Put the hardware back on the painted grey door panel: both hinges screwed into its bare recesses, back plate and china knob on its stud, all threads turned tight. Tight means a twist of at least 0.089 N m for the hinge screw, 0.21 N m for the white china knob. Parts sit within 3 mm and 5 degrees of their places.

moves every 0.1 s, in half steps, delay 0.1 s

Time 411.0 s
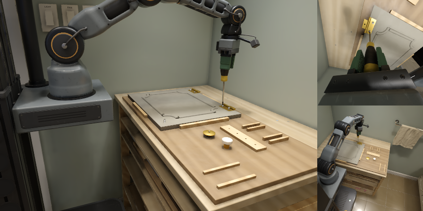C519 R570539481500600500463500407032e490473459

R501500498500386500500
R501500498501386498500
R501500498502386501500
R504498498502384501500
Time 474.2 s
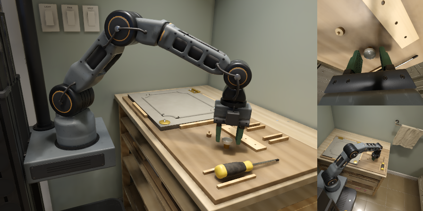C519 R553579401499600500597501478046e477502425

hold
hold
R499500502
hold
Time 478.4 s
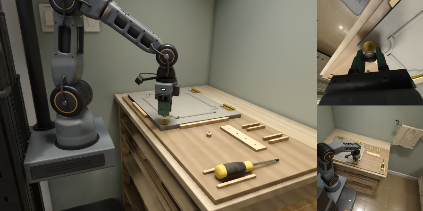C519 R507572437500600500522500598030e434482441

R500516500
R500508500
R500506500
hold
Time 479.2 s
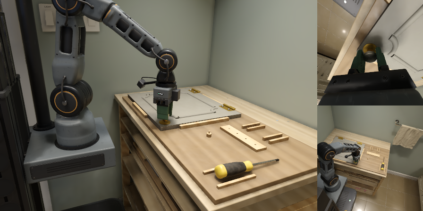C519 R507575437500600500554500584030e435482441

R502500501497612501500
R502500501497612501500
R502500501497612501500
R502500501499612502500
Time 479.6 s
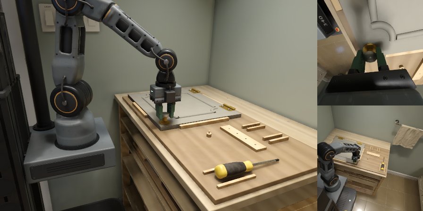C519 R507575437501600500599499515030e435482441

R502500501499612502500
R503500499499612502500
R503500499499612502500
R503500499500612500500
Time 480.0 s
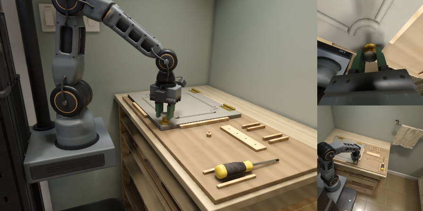C519 R507575437500600500577500437030e435482441

R501500498500614500500
R501500498500612500500
R501500498497612501500
R501500498497612501500
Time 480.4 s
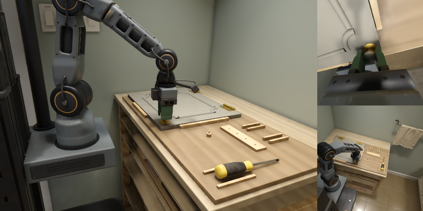C519 R507575437500600500503500400030e435482441

R500500500498612499500
R500500500497610501500
R500500500497612501500
R500500500497612501500
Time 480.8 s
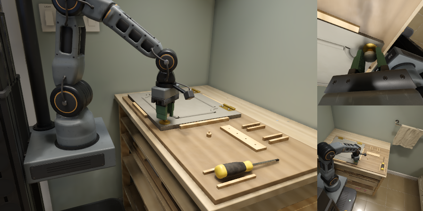C519 R507575437500600501427501432030e435482440

R500500500497612501500
R500500500499612502500
R500500500499612502500
R500500500499610502500
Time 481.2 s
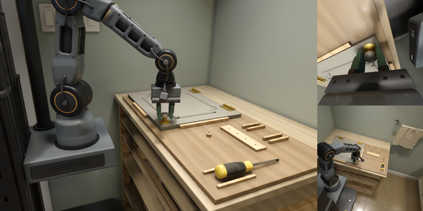C519 R507575437501600500400501510030e435482441

R500500500499612502500
R499500502499612502500
R499500502499612502500
R499500502499612502500
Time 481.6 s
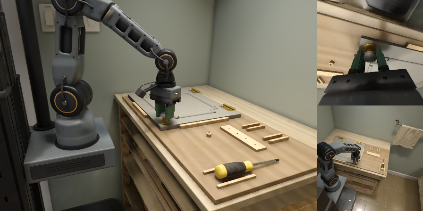C519 R507575437501600500441501581030e435482441

R499500502499606502500
R502500501500566500500
R500500500500522500500
hold
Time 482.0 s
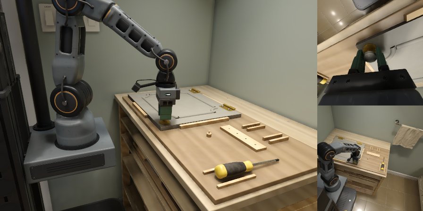C519 R507575437500600500487500599030e435482441

hold
R502500501500500500510
R502500501500500500509
hold
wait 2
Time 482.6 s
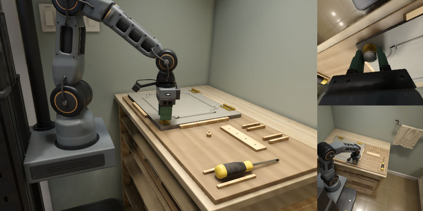C519 R507575437500600500487500599039e435482441

hold
R500500500500474500500
R500500500502428501500
R500500500502396501500
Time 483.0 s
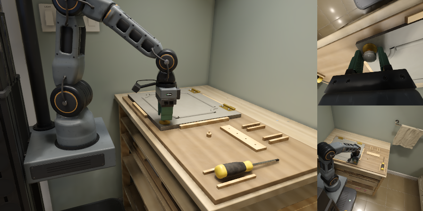C519 R507575437500600500463500593039e435482441

R501500498502388501500
R500500500501386498500
R500500500501386498500
R500500500502384501500
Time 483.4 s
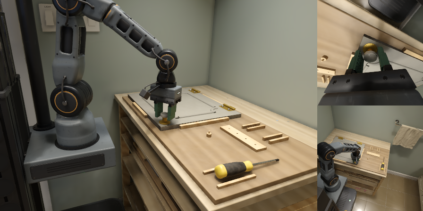C519 R507575437500600500405500532039e435482441

R500500500502386501500
R500500500502384501500
R500500500500386500500
R500500500501386498500
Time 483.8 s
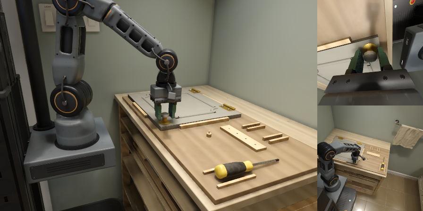C519 R507575437500600500414500449039e435482441

R500500500503384499500
R500500500502384501500
R500500500500384500500
R500500500500388500500
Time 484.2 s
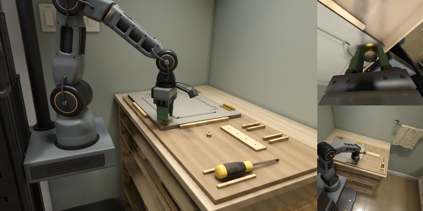C519 R507575437500600500485500401039e435482441

R500500500502386501500
R500500500502384501500
R500500500500386500500
R500500500500386500500
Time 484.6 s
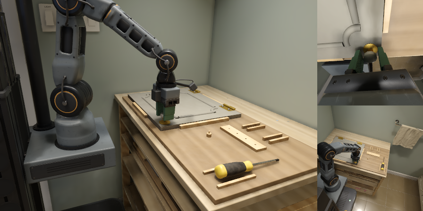C519 R507575437500600500565500424039e435482441

R500500500502386501500
R500500500503386499500
R500500500503384499500
R500500500500386500500
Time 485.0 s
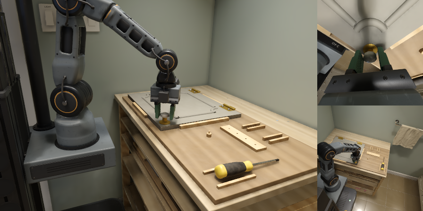C519 R507575437500600500599500512039e435482441

R501500498500384500500
R500500500502386501500
R500500500502386501500
R500500500501412498500
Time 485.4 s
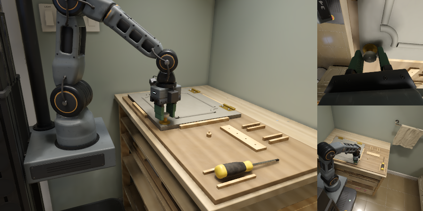C519 R507575437499600500564500577039e435482441

R500500500501458498500
R500500500500490500500
hold
hold
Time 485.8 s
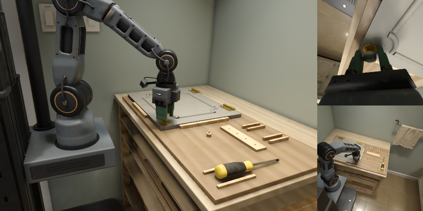C519 R507575437500600500548500588039e435482441

R500498500500500500461
hold
R500500500
hold
hold
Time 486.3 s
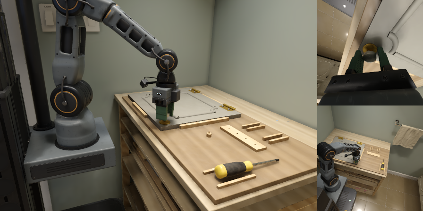C519 R507575437500600500548500588037e435482441

hold
hold
hold
R500500500500528500500
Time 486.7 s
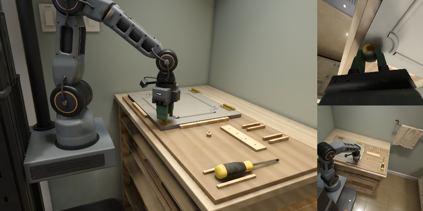C519 R507575437500600500548500588030e435482441

R500500500500574500500
R500500500500604500500
R500500500498612499500
R500500500497614501500
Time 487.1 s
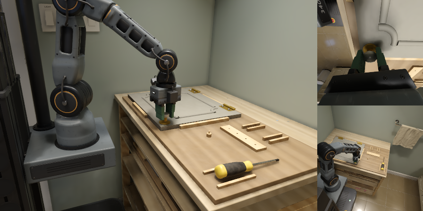C519 R507575437500600500593500537030e435482441

R500500500499612502500
R502500501500614500500
R502500501497616501500
R502500501499616502500
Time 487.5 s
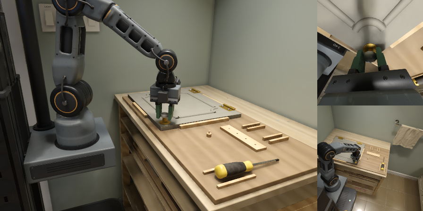C519 R507575437500600500588500453030e435482441

R502500501500614500500
R502500501498614499500
R502500501498614499500
R502500501498616499500
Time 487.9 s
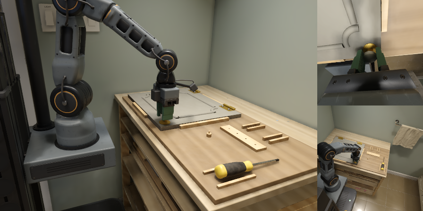C519 R507575437500600500522500402030e435482441

R502500501497616501500
R502500501497616501500
R500500500497614501500
R500500500497614501500
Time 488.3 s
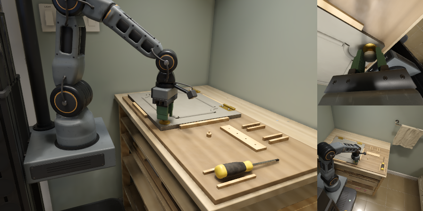C519 R507575437500600501439501420030e435482440

R500500500496616502500
R500500500496616502500
R500500500496614502500
R500500500498616503500
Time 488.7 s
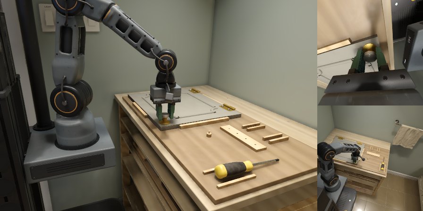C519 R507576437501600500400501506030e435482441

R500500500499614502500
R500500500499614502500
R500500500499616502500
R500500500499614502500
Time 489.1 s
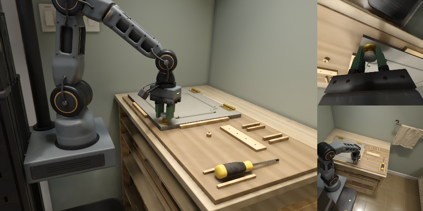C519 R507576437500600500432500573030e435482441

R500500500500614500500
R500500500500590500500
R500500500500544500500
R500500500500512500500
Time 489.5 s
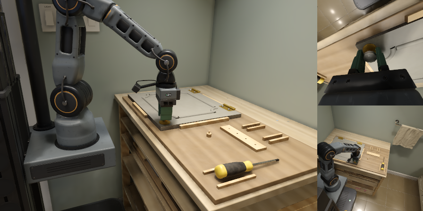C519 R507576437500600500487500599030e435482441

hold
hold
R500500500500500500510
R500500500500500500509
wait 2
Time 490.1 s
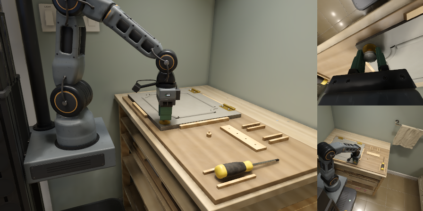C519 R507576437500600500488500599031e435482441

hold
hold
R500500500500474500500
R500500500500428500500
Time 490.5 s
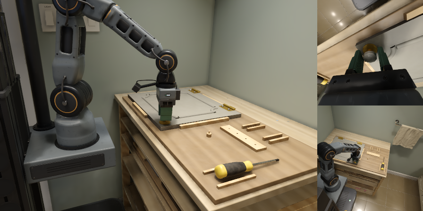C519 R507576437500600500486500599039e435482441

R500500500502394501500
R500500500502384501500
R500500500502386501500
R500500500501386498500
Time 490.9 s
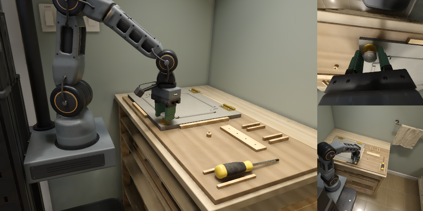C519 R507576437500600500421500561039e435482441

R500500500501386498500
R500500500502386501500
R500500500502384501500
R500500500502386501500
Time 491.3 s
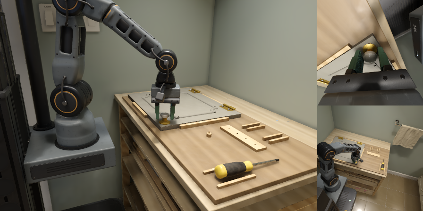C519 R507576437500600500402500479039e435482441

R500498500500384500500
R502500501500384500500
R500500500503386499500
R500500500502388501500
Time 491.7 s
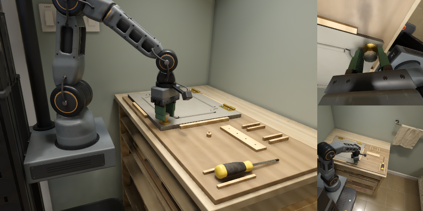C519 R507576437500600500453500411039e435482441

R500500500500386500500
R500500500502384501500
R500500500502384501500
R501500498503384499500
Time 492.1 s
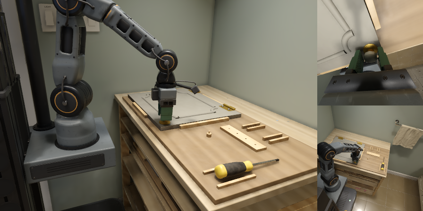C519 R507576437500600500537500407039e435482441

R500500500501386498500
R500500500500384500500
R500500500500386500500
R500500500502386501500
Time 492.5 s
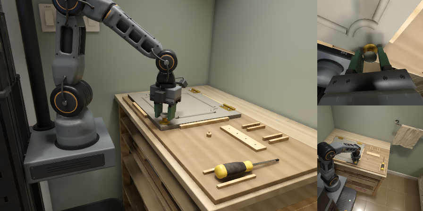C519 R507576437500600500595500469039e435482441

R500500500502386501500
R500500500503384499500
R500500500501386498500
R500500500500386500500
